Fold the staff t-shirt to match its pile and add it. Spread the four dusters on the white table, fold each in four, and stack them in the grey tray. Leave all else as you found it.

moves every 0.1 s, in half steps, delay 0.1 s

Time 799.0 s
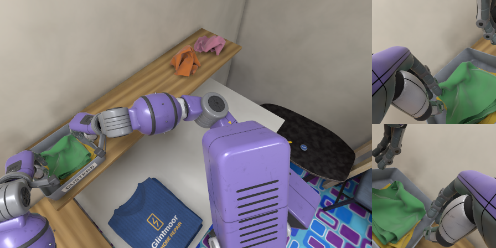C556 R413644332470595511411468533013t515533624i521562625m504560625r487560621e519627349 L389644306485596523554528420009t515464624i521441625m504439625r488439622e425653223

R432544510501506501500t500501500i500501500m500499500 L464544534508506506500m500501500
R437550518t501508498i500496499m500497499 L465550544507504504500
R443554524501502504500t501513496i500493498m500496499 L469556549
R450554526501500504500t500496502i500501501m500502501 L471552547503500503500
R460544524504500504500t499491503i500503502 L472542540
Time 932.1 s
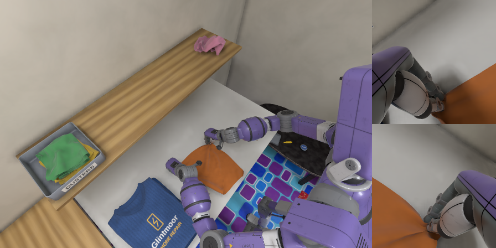C556 R533758389495600498432498574000t513542624i522550625m503550626r488547622e626701389 L485757349501600506573504431000t515464625i522451625m504454625r488453621e526701258

L504510502
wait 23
Lt506455474
hold
hold
hold
hold
hold
hold
R500502500 L503506500
R500494500500500500500 L504498502500500500500
R499480501 L504484502
R499468501501498501500 L504470502501500501500
R498458504503498503500 L506458503503500503500
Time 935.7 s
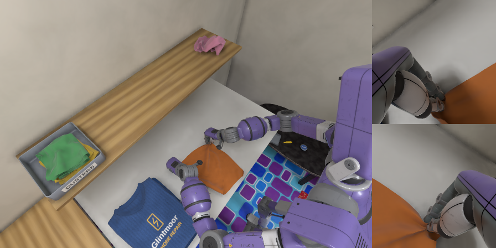C556 R532756389495600498432498574000t513543624i522550625m503550626r488547622e626701390 L486756349501600506573504431000t515464625i522450625m504454625r488453621e526701258

R500452506503496503500 L507454504503502503500
R498444510504496504500 L507444504503502503500
R501436513504494504500 L508436509504500504500
R502428517504494504500e509468527 L511426512504500504500
R504422521506494506500e511464529 L514424512504500504500
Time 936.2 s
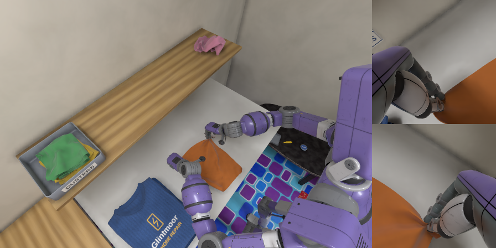C556 R532743391491600501430493571000t513543624i522550625m503550626r488547622e627697393 L488743351498600509572508431000t515464625i522450625m504454625r488453621e524698256

R505422523506494506500e512464527 L514422512504500504500
R505422523504492504500 L512422513504500504500
R502424523504494504500 L512424513504500504500
R502428523506496506500 L512428513504500504500e486476511
R501430521506496506500 L511428514504500504500
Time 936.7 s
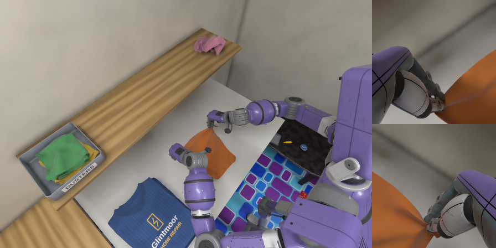C556 R533722397486599505427487567000t513543624i522550625m503551626r488547622e630688400 L491723354494599513572514432000t516463625i522450626m504454625r488453621e521693257

R502428523506496506500 L508428517504500504500
R501428524504496504500 L508430520506500506500
R501430524504496504500m503484491 L505430520506500506500
R499430525506496506500e504464516 L502430520506500506500
R499430525506496506500 L504428521504502504500
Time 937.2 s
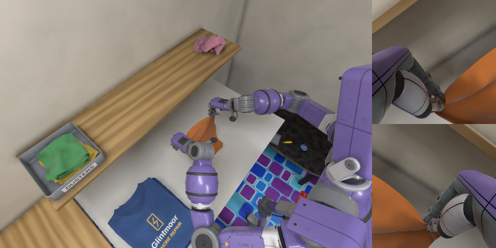C556 R533704403481598509425480563000t513543624i522550625m503551626r488547622e632680404 L493704359489598518571520433000t516463625i522450626m504454625r488453621e517687262

R499430525506496506500 L505430523504500504500
R499434525503496506500 L502434523506500506500
R499444523503498506500 L499446520
R498458518503498503500 L500458514503500503500e494476517
R498480510 L500478508
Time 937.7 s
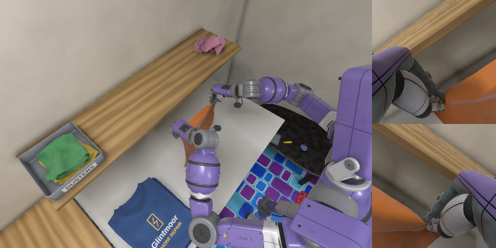C556 R533686410476596512424474560000t513543624i522549625m503551626r488547622e632672407 L493687364485596522570526433000t516463625i522450626m504454625r488453621e515681270

R500492503501500501500 L500492503501500501500
hold
hold
hold
hold
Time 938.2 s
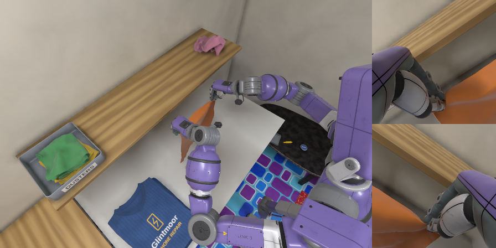C556 R533684411475596513424473559000t513543624i522549625m503551626r488547622e632671407 L494684365484596523570527434000t516463625i522450626m504454625r488453621e515679271

hold
hold
R501500501 L497500497
R504500504 L496500496
R504500507 L494500494
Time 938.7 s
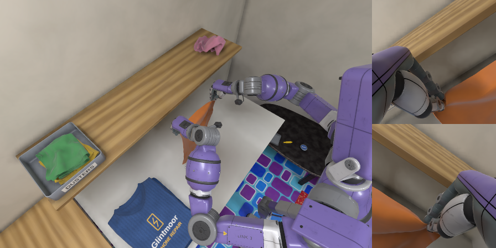C556 R533684411475596513424473559000t513543624i522549625m503551626r488547622e633671407 L493684365484596523570527434000t516463625i522450626m504454625r488453621e515679271

R504500507 L494500494
R506500506 L494500494
R506500506 L496500493
R506500506 L496500493
R505500509 L494502494
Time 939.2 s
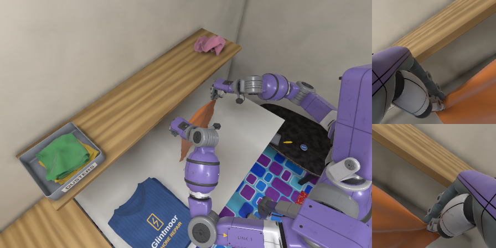C556 R534684413475596513424473559000t513543624i522550625m503551626r488547622e634671407 L492684364484596523569527434000t516463625i522450626m504454625r488453621e515679269

R505500509 L493502493
R504500507 L493502493
R500500500 L501500501
hold
Lm501505497
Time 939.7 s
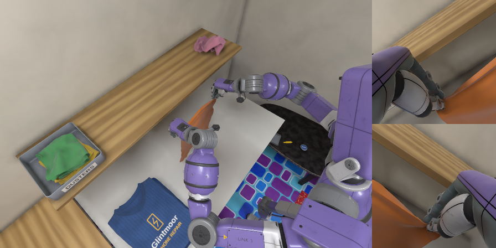C556 R535684414475596513424473559000t513544624i522550625m503551626r488547622e635671408 L492684363484596523569528433000t517462625i522449626m505461621r488453621e515680268

R500500500
hold
hold
hold
hold
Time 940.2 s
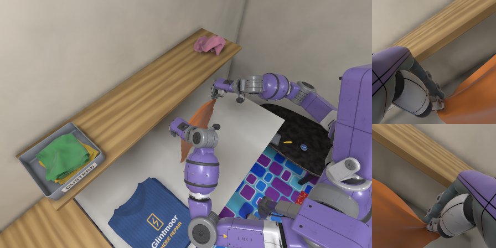C556 R535684413475596513424473560000t513544624i522550625m503551626r488547622e635671407 L492684363484596523570527434000t517462625i522449626m505461621r488453621e515680269

hold
hold
hold
hold
hold
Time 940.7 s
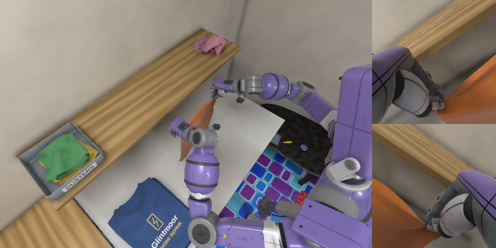C556 R535684413475596513424473559000t513544624i522550625m503551626r488547622e635671407 L492684363484596523570527434000t517462625i522449626m505461621r488453621e515679269

hold
hold
hold
hold
hold
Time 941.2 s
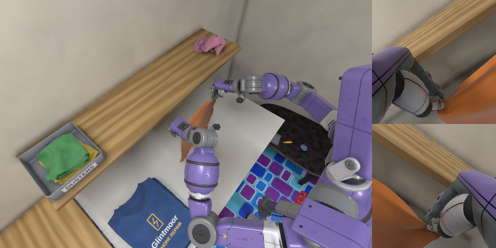C556 R535684413475596513424473559000t513544624i522550625m503551626r488547622e635671407 L492684363484596523570527434000t517462625i522449626m505461621r488453621e515680269

hold
hold
hold
hold
R493510504501498501500 L494510506501500501500
R486522508504498504500 L487520512504500504500
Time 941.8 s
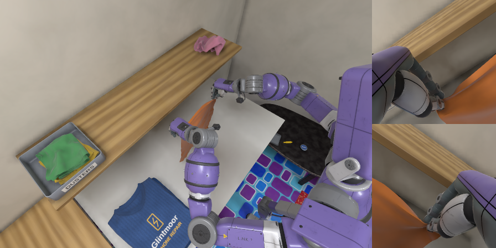C556 R535684413475596513424473559000t513544624i522550625m503551626r488547622e635671407 L492684363484596523570527434000t517462625i522449626m505461621r488453621e515680269

R484536510506498506500 L486532514505500509500
R489540505505498509500 L490538510505500509500
R503540494 L503540497
R517536483500500500500 L519536485500500500500
R528534474496500496500 L529532475497500497500
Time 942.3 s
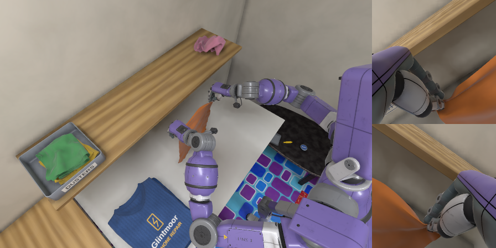C556 R532692415471594516425467557000t513544624i522549625m503551626r488547622e636676406 L490692366480594526568533435000t517462625i522449626m505462621r488453621e516684267

R533532471496500493500 L533532471494500494500
R536530471495500491500 L533530471493500493500
R533528471495498491500 L533528471492502491500
R535526473493498490500e523498503 L533526471490502490500
R532526473493498490500 L535528473492502491500
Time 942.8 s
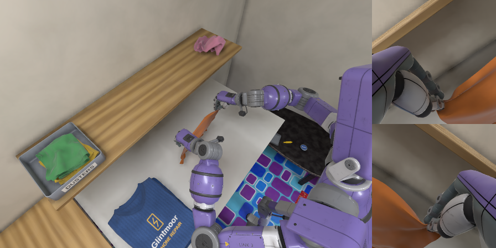C556 R540700407476596512423473558000t513544624i522550625m503551626r488547622e642680406 L498700358484596522569527433000t517462625i522449626m505462621r488453621e518688261

R530528474493498493500 L532528473493502493500
R532532473494496494500 L532532473494504494500e504504472
R532532473496496496500 L530532474496504496500
R532532475497496494500 L529532475496504496500
R529534475497496494500 L529532475496502496500
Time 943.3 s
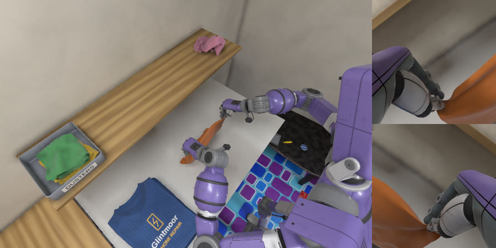C556 R549707400481598507420481557000t513544624i522550625m503551626r488547622e648681406 L506708351490598517569519430000t517462625i522449626m505462621r488453621e519690254

R529534475497498494500 L529534475496502496500
R529534475496498496500 L529534475496504496500
R530534477496496496500 L529534475
R530536477 L529536475496504498500
R529538475499496496500 L529538475494504497500
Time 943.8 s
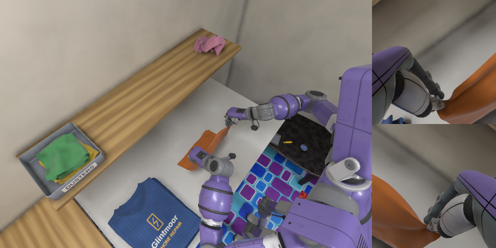C556 R556716394485599503418486556000t513544624i522550625m503551626r488547622e655683405 L514716345494599515568515428000t517462625i522449626m505462621r488453621e522693248

R527536477497496494500 L528536474496502496500
R529536475 L528536474496502496500
R529536475499498499500 L529536475499504499500
R530536474501496501500e530504494 L529536475501504501500
R530536477503496503500 L529536475503504503500
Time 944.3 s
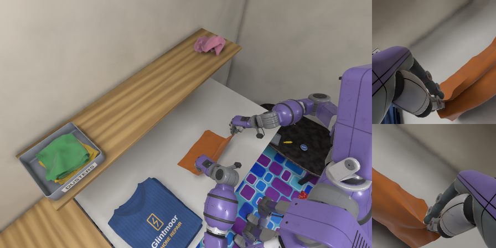C556 R564726387488599502416489553000t513544624i522550625m503551626r488547622e661686403 L522726338496599512566511425000t517462625i522449626m505462621r488453621e525696241

R529536475501496504500 L529536475503504503500
R530538477501496504500 L529538475504504504500
R530538477503496506500 L529538475506504503500e517500462
R530538477504496504500 L528538474506504503500
R529538475503496506500 L528538474504504504500
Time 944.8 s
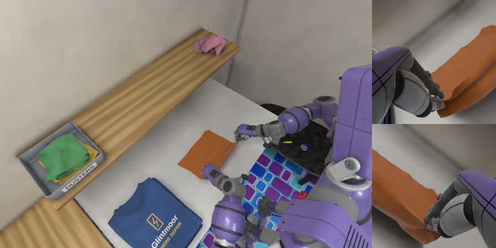C556 R572735381484599503415484550000t513544624i522549625m503551626r488547622e669688400 L529735332494599516563516424000t517462625i522449626m505462621r488453621e530698231

R529538475503496506500 L529538475504504504500
R529538478503496503500 L529536475503504503500
R529538478503496503500 L528538474
R527538477 L526538475501502501500
R529538475 L526538475
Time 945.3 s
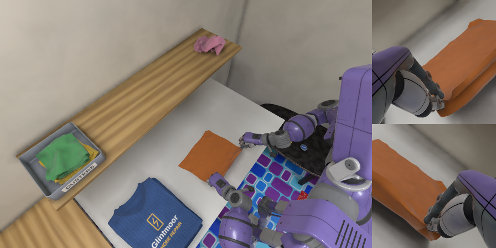C556 R579745375480598505414480547000t513544624i522549625m503551626r488547622e676691396 L536745325492598519560520422000t517462625i522449626m505461621r488453621e536699223

R527536477 L527536477
R523530481 L523530481
R517522486e506502494 L517522486
R509512492 L509512492
hold
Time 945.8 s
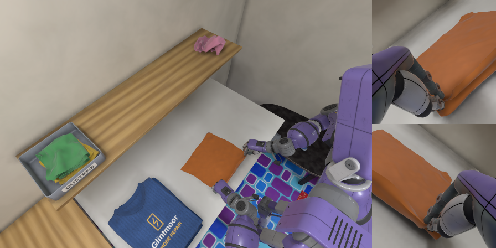C556 R585753369479598505414479547000t513544624i522549625m503551626r488547622e680693392 L543753320491598519559521422000t517462625i522449626m505461621r488453621e541700219

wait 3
Rt508540475i497477487 Lt504458476m501504497
R503500500t506528484i498486492m502491494r499505500 Lt502470485i497519491m500496500r499495501
Rt503503497i500505500m501506499r500511500 L500500497t499494496i499499498m499483503r499485501
R506500500t503483501i501516501m501517500r499523502 L502500496t498512500i499485500m499473504r499482501
R506500500499500499500t504480501i502518500m501515499r500517500 L503500494t498516501i499484499m500478503r501487500
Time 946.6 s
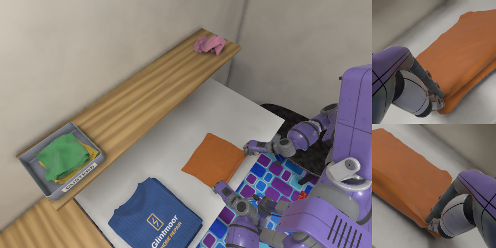C556 R586754369479598505414479547000t511544623i519552625m503554626r487552622e680693392 L543754320491598519559521422000t516460624i522447626m504456622r487447622e541700219

R506498497t503479501i501516499m501512499r501509499 L503500494499500499500t499518501i499484499m500484501r501491499
R507498496499500496500t500491501i500506500m501504500r501503499 L504498493497500497500t500507501i500494500m500494501
R510498493497500494500t500498500m500501500r500501500 L506498492496500496500t500501500r500497500
R513498493497500494500t500502500 L509498489494500497500
R514498492497500494500t500502500i500498500 L512498486494500497500i500501500
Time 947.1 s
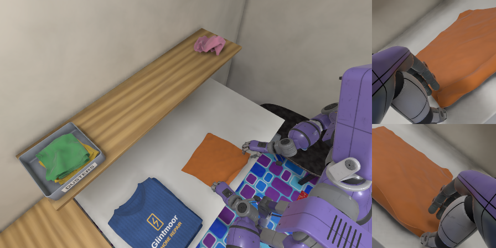C556 R587753368482598504414482547031t515523624i521570625m504569625r488569622e681692393 L544753318493598518559518422030t515476624i521431625m504431626r488432621e541699218

R516496490i500499500 L514496486496500496500
R514492489499500496500 L513492488496500496500
R513488493499500496500 L509486489
R509482497497500494500 L503482492496500498500
R501474504 L496476498
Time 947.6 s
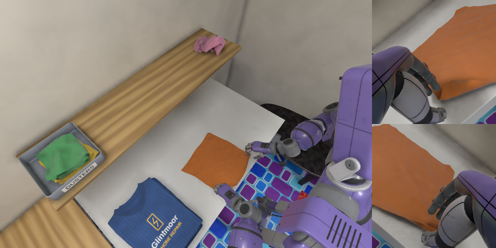C556 R591752366486599502413486547028t515525624i521568625m504569625r487569622e683690393 L547752314496599514560514421028t515475624i521431625m504431626r488431622e540697216

R494466511 L487468504e479482507
R484464518 L480462511e474482511
R478464521 L477464516e478488512
R484476515 L483476514e487496510
hold
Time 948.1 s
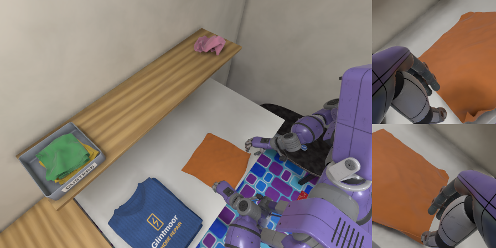C556 R589744369487599501413488547028t515525624i521568625m504569625r487569622e681687396 L544744316496599513560512421028t515475624i521431625m504431626r488431622e536694218

hold
hold
R481500512 L484500512499498499500
R460500524 L465500527499496499500
R434500538499502499500 L444500542499492499500
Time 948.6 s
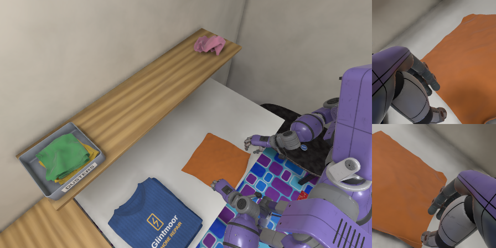C556 R587742370487599501413488547028t515525624i521568625m504569625r487569622e680687396 L542743317496599512560512421028t515475624i521431625m504431626r488431622e535694219

R417500546497504497500e435520512 L431502552499490499500
R412500550e428516514 L428500555497490497500
R414500549499504499500e430514511 L431500555497490497500
R418500547499504499500 L434500552497488497500
R420496546499504499500 L435498551499488499500
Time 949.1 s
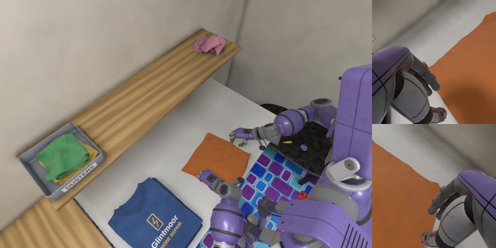C556 R568743382489599500414491550028t515525624i521568625m504569625r487569622e664692399 L525743330498600510567509426028t515475624i521431625m504431626r488431622e531698232

R424500545499504499500 L438500548499488499500
R424502545499504499500 L441502548499490499500
R424510548499502499500 L441512548499490499500e489504555
R424520548499502499500 L442522547499490499500
R430530542500502497500e432502490 L447532543497492497500
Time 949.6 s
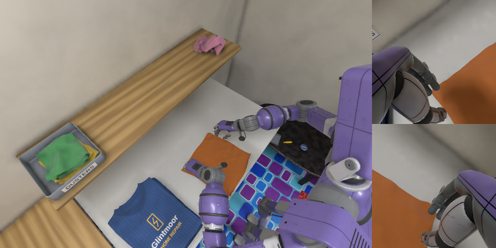C556 R548743394492600498415494552028t515525624i521568625m504569625r487569622e646694399 L509744343499600508574506433028t515475624i521431625m504431626r488431622e528701246

R443536535500502497500e441502487 L458536534497492497500
R463538525499502499500e458506488 L471538522499494499500
R481540512499502499500 L484538512499496499500
R493534504499502499500 L494532506
R496524501 L497522503500500500500
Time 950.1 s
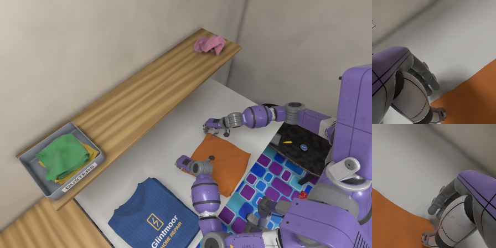C556 R535753402495600497416497554028t515525624i521568625m504569625r487569622e633695396 L500753350502600505578502437028t515475624i521431625m504431626r488431622e528703257

R499514501 L500514500
hold
hold
hold
L500502500
R500504500 L500504500
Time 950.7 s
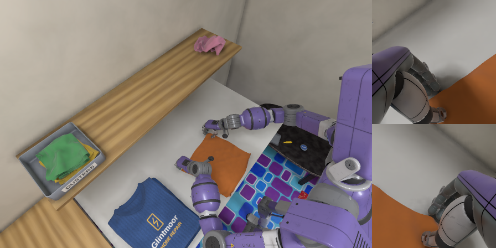C556 R534756402495600496416498554028t515525624i521568625m504569625r487569622e632696395 L499756351502600505578502437028t515475624i521431625m504431626r488431622e529704258

R500506500 L500506500
R500508500 L500508500
R500508500 L500508500
R500508500 L501508501
R500508500 L500510500
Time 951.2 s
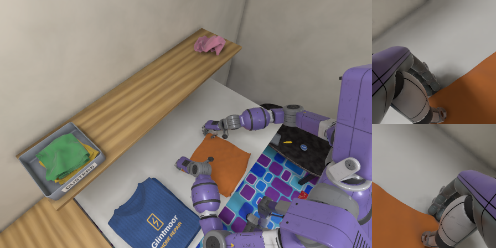C556 R534757402495600496416497554028t515525624i521568625m504569625r487569622e632697395 L499757351502600505578502437028t515475624i521431625m504431626r488431622e529705258

R500508500 L500510500t501500500
R500510500
hold
Lt502499501
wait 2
Lt503499500
hold
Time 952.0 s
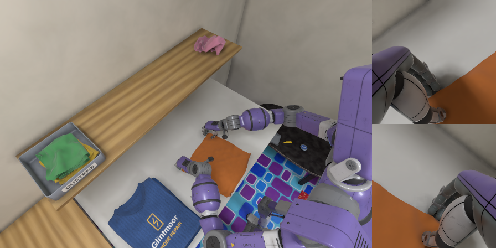C556 R534758402495600496416498554028t515525624i521568625m504569625r487569622e632697394 L499757351502600505578502437028t514475624i521431625m504431626r488431622e529705258

Rt500499501
Lt503499500
Rt500501500i500497500m500497500r500496500 Lt502496500i500503500m500504500r500503500
R500508500t500505500i500495500m500495500r500494500 Lt501495500i500505500m500506500r500505500
Ri500495500r500494500 Li500505500r500505500
Ri500495500m500495500r500494500 Lt501495500i500506500m500506500r500505500
Rt500505500i500495500m500495500r500494500 L499508499500500500500t501495500i500506500m500506500r500505500
Rt500505500i500494500m500495500r500494500 Lt501495500i500506500m500506500r500505500
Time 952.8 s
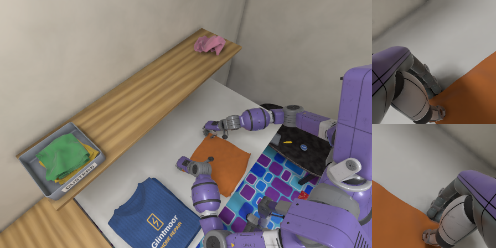C556 R534758401495600496416498554019t515528625i521562626m504563625r487561622e632697394 L500757351502600505578502437018t514472625i521438626m504439626r488438622e529705258

Rt500506500i500494500m500495500r500494500 Lt501494500i500506500m500506500r500505500
R500508503t501506500i500494500m500495500r500494500 L499510499t500494500i500506500m500507500r500505500
Rt500507500i500494500m500495500r500494500 Lt500494499i500506499m500506499r500506500
Rt500507500i500494500m500495500r500494499 Lt500493499i500507499m500507499r500506500
Rt500508499i500493499m500495500r500494499 Lt500494499i500506499m500506499r500506500
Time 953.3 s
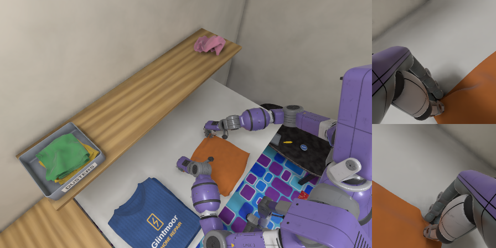C556 R534757401495600496416498554005t515534625i521554626m504555625r487552622e632697394 L499757351502600505578502437002t515465625i521447625m504448626r487446622e529705258

Rt500503499i500493498m500494500 Lt500495500r500506500
Rm500494500 Lt501492497i499504498
Rt501513496i499492497m501497498 Lt503474489i498513494m501508495
Rt503530488i497484493m501494495 Lt506461479i498521489m502513493
Rt505544477i496477488m501491493 L501510499t506460476i499523487m502514492
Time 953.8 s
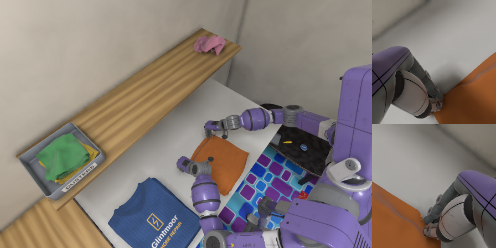C556 R534757402495600496416497554000t515536625i522550626m504549625r487547621e632697394 L499757351502600505578502437000t514460623i518452624m504451625r487453622e529705258

Rt506545473i495474486m501489493 Li501524487
Lt508465478i498526486
Rt507539475i496478487m503488494
Rt507534478 L501510499
R501508501
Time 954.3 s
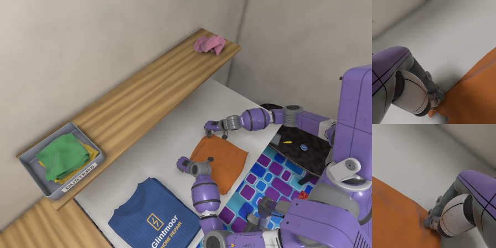C556 R534758401494600497416497554000t513549621i521545624m502551625r487547621e632697394 L499758351501600505578502437000t514454622i521452625m504456623r487453622e529705258

R500510500t508533478
hold
L501512499499500499500
hold
R503508500 L501510499
hold
hold
hold
R500510500
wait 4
R503498500499498499500 L503500500
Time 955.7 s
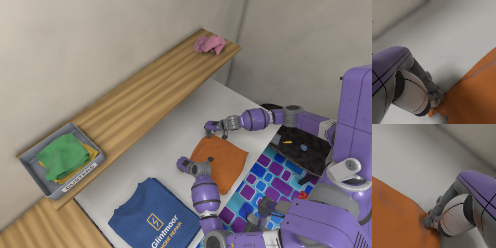C556 R534758402494600497416497554000t513550621i521545624m501550625r487547621e632697394 L499758351502600506578502437000t514454622i522452625m504456623r487453622e529705258

R504488499 L504488499500502500500
R506470497500498500500 L507472496501504501500
R509456495501498501500m504486493 L510458493
R513452490503496503500 L513454490501504501500
R517456489 L517456489503504503500
